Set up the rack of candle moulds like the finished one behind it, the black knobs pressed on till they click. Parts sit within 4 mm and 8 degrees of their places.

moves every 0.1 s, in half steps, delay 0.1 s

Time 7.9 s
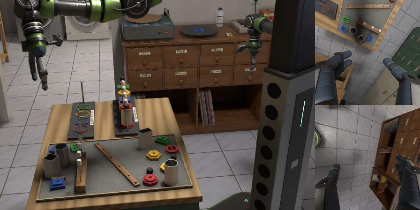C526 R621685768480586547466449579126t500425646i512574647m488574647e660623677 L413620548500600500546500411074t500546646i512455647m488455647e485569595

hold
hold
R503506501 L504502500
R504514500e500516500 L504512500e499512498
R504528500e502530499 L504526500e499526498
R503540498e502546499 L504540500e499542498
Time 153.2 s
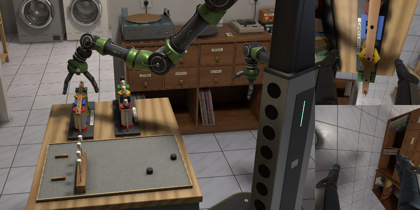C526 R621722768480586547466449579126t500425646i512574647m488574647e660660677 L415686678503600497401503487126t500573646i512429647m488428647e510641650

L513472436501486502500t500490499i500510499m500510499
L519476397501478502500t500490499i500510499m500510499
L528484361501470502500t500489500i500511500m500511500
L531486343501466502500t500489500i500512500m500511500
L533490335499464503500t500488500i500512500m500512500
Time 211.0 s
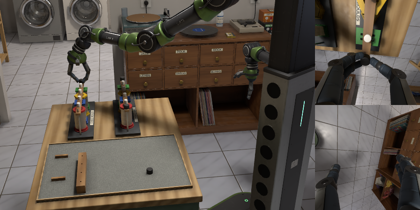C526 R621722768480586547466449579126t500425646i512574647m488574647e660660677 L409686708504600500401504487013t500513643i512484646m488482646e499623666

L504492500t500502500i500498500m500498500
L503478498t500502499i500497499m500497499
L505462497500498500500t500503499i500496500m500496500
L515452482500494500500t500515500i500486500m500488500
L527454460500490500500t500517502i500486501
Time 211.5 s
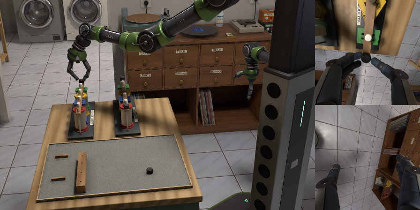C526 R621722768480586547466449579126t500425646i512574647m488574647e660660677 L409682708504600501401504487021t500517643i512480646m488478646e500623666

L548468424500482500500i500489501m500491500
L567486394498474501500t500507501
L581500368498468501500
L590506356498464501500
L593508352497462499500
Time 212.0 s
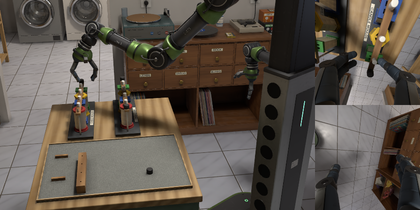C526 R621722768480586547466449579126t500425646i512574647m488574647e660660677 L421677689502600501404502471049t500533645i512467647m488468647e510638657

L594508351497462499500
L594508351497462499500
L594508351499464498500
L594508351499464498500
L593510350497462499500
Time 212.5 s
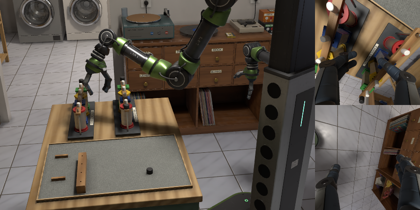C526 R621722768480586547466449579126t500425646i512574647m488574647e660660677 L438679660501600501415502448049t500534645i512467647m488467647e528654641

L593510350497462499500
L593510350497462499500
L592508351497462499500
L592508351497462499500
L592508351497462499500
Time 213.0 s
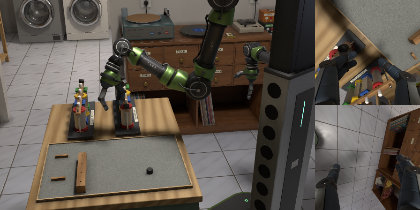C526 R621722768480586547466449579126t500425646i512574647m488574647e660660677 L459681625501600501434501425049t500534645i512467647m488467647e547661630

L593510352497464499500
L594510351498464501500
L594512351498464501500
L592520351498462501500
L590528352497462499500
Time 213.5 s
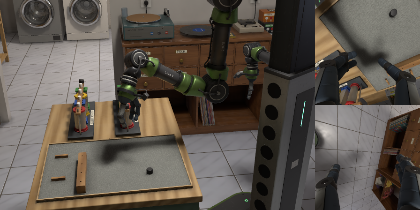C526 R621722768480586547466449579126t500425646i512574647m488574647e660660677 L476683596500600501454501411049t500534645i512467647m488467647e561662627

L585544362497464499500
L577558376497468499500
L562574402497474499500
L546582425497482499500
L529580455497488499500
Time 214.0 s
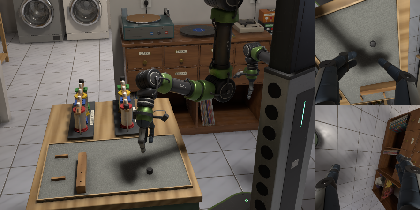C526 R621722768480586547466449579126t500425646i512574647m488574647e660660677 L494694567500600501479501402049t500534645i512467647m488467646e567662628

L515572475
L505554490498496501500
L502536496
L502518499
L502506499500500500500
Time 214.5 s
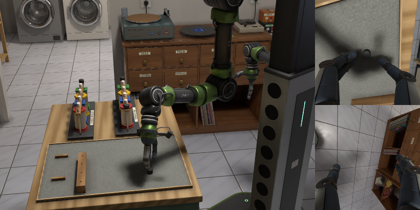C526 R621722768480586547466449579126t500425646i512574647m488574647e660660677 L497707562500600500484500401049t500534645i512467647m488467646e569662630

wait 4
L500500500
hold
hold
L500518500t500495500i500505500m500505500
L500534500
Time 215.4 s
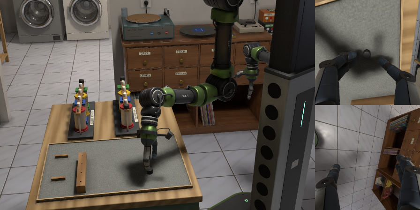C526 R621722768480586547466449579126t500425646i512574647m488574647e660660677 L497707562500600500484500401049t500534645i512467647m488467647e569662630

L500544500t500495500i500505500m500505500
L500540500t500495500i500505500m500505500
L502528499t500495500i500505500m500505500
L503516501t500495500i500505500m500505500
Lt500495500i500505500m500505500
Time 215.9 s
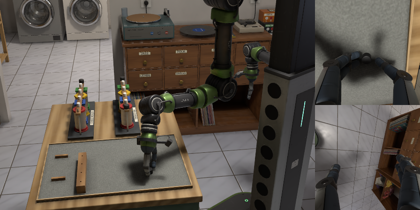C526 R621722768480586547466449579126t500425646i512574647m488574647e660660677 L496715562500600500484500401034t500526645i512475647m488475647e569662630

Lt500495500i500505500m500505500
Lt500495500i500505500m500505500
Lt500495500i500505500m500505500
Lt500495500i500505500m500505500
Lt500495500i500505500m500505500
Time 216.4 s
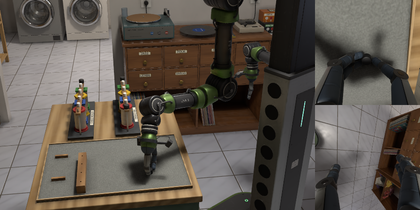C526 R621722768480586547466449579126t500425646i512574647m488574647e660660677 L497716562500600500484500401020t500518645i512482647m488482647e569662630

Lt500501500i500502500m500505500
L500496500t500495498i500504498m500504498
L498484501t500489496i500508497m500507497
L492468507500502500500t500484493i500511496m500510496
L472454524500508500500m500510496
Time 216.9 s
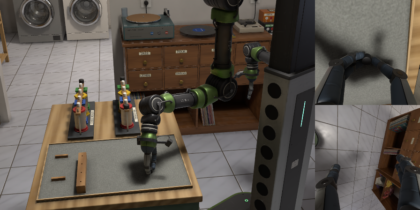C526 R621722768480586547466449579126t500425646i512574647m488574647e660660677 L496714562500600500484500401015t500517645i512484646m488484646e569662630

L446446547500516500500t500486494i500511496m500511496
L417444572502524499500i500512496m500512496
L397444588502530499500
L386448597502532499500
L381448601502532499500
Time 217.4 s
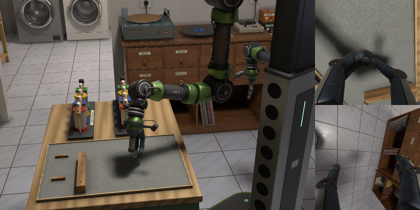C526 R621722768480586547466449579126t500425646i512574647m488574647e660660677 L484704573501600500472500404014t500515644i512484647m488484647e565662627

L382448602503532501500
L382446602503534501500
L384446601503534501500
L384446601503534501500
L384446601503532501500
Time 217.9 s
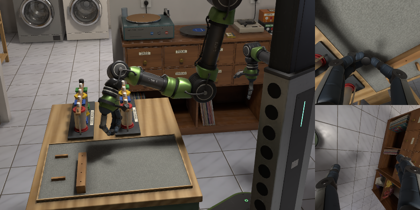C526 R621722768480586547466449579126t500425646i512574647m488574647e660660677 L456692597501600500447501415014t500515644i512484647m488484647e549661625

L385446600503532501500
L391448597503530501500
L398452590503530501500
L412458579503526501500
L424464567503522501500
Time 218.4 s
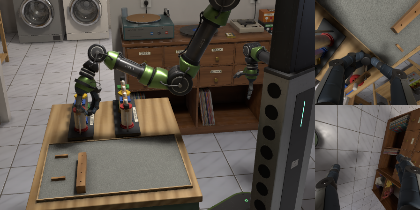C526 R621722768480586547466449579126t500425646i512574647m488574647e660660677 L434683617502600501430502428014t500515644i512484647m488484647e527654628

L439476554503518501500
L452488544501514502500
L468502529501510502500
L483508518
hold
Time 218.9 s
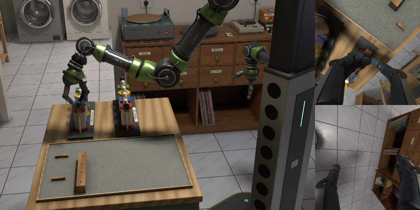C526 R621722768480586547466449579126t500425646i512574647m488574647e660660677 L421678629503600502421503438014t500515644i512484647m488484647e515648632

L501502502
hold
Lt500488496i500512495m500513495
hold
hold
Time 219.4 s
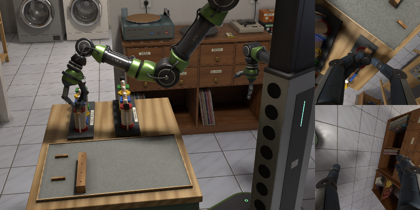C526 R621722768480586547466449579126t500425646i512574647m488574647e660660677 L420680630502600502421503439014t500516645i512484646m488484646e515648632

hold
hold
L504496500
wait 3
L503504501500502500500
L504512500
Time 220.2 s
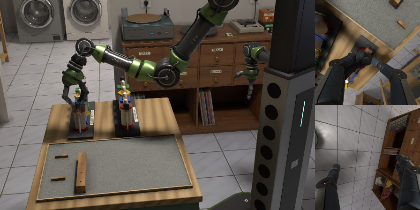C526 R621722768480586547466449579126t500425646i512574647m488574647e660660677 L420679630502600502421503439014t500516645i512485646m488485646e515648632

L504518500
L504518500
L503514501498500501500
L503512501
L503508501
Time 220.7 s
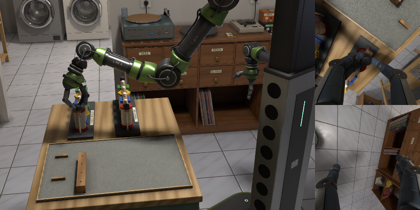C526 R621722768480586547466449579126t500425646i512574647m488574647e660660677 L420683630502600502420503440014t500516645i512485646m488485646e516648632

L502506499
hold
hold
L504498500
hold
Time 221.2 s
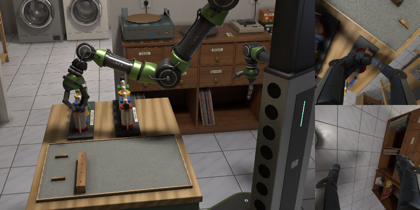C526 R621722768480586547466449579126t500425646i512574647m488574647e660660677 L420685630502600501420503440014t500516645i512485646m488485646e516649632

hold
L503502501t500482492i500513495m500514494
L503506501t500472485i500522490m500523489
L504512500t500466479i500527486m500528485
L504518500i500528486m500529485
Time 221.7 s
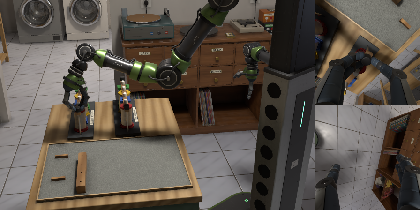C526 R621722768480586547466449579126t500425646i512574647m488574647e660660677 L420685630502600501420502440013t500515644i512485646m488485646e517649632

L506522499
L506528499t500468481
L506532499
L506534499t500467480m500528487
L506534499
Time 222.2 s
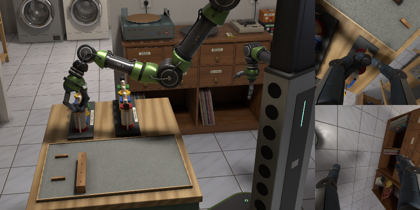C526 R622722769480586547466449579126t500425646i512574647m488574647e660660677 L420686630501600501420501440012t500514644i512485645m488485645e517649632

hold
L507520500
L504508500
L504500500500500496500
L504492500
L504490500
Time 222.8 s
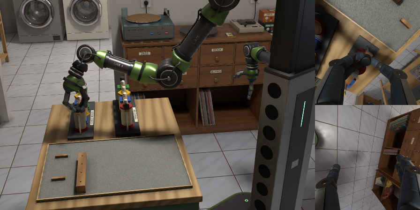C526 R621722768480586547466449579126t500425646i512574647m488574647e660660677 L420686630502600501420502440012t500514644i512485645m488485646e517649632

hold
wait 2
L504494500t500475486i500522490m500522490
L504496500t500491496i500508497m500508497
Lt500501500i500499500m500499500
L504494500t500502500i500498500m500498500
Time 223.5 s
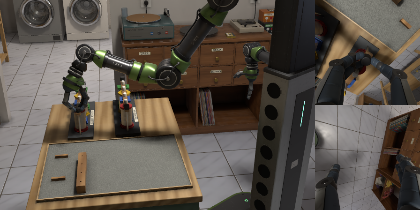C526 R621722768480586547466449579126t500425646i512574647m488574647e660660677 L420686630503600501420503440013t500515644i512485646m488484646e517649632

L504480500t500502500i500497500m500497500
L504464500t500503500i500496500m500496500
L512442500t500513501i500487500m500486500
L526428501t500522501i500479500m500480500
L558418500t500525501i500475500m500476500
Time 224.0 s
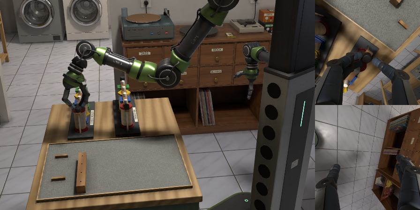C526 R621722768480586547466449579126t500425646i512574647m488574647e660660677 L420681630503600501420503440025t500521644i512479646m488478647e516648632

L591416499i500482500
L612424500
L617434499
L609448499
L595460498
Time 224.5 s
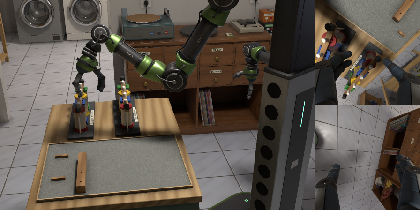C526 R621722768480586547466449579126t500425646i512574647m488574647e660660677 L438665630502600501420502440073t500546645i512455646m488455647e524653632

L579474499
L563486499
L544498499
L526504501
hold
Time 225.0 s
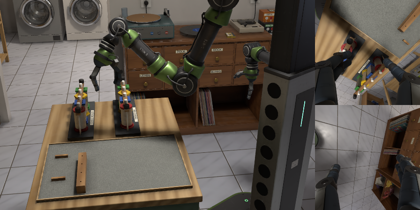C526 R621722768480586547466449579126t500425646i512574647m488574647e660660677 L454659629502600501420502440074t500546645i512455646m488455647e533657631

hold
L502500499
hold
hold
hold
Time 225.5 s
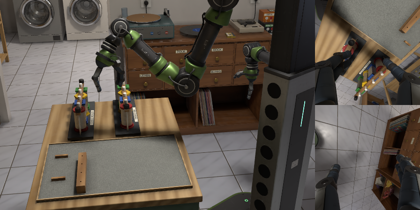C526 R621722768480586547466449579126t500425646i512574647m488574647e660660677 L455660629503600501420503440074t500546645i512455646m488455647e535657631

hold
hold
hold
hold
hold
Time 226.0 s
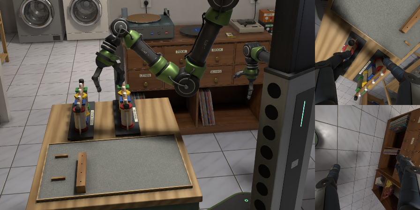C526 R621722768480586547466449579126t500425646i512574647m488574647e660660677 L455660629503600501420503440074t500546645i512455646m488455647e535657631

done
